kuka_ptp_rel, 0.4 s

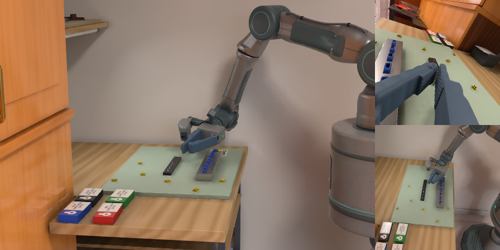R joints 19 70 85 73 84 19, 616 50 67, 10 97 -22, 99 -8 10, 3. Torso joints 222. Base. Camera -244 1725 536, 44 -87 -21, -89 -45 -1

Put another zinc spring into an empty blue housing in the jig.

PTP_REL {A1 5.25, A2 -2.87, A3 9.19, A4 -1.87, A5 -0.87, A6 -5.46}
GRIP(4.8)
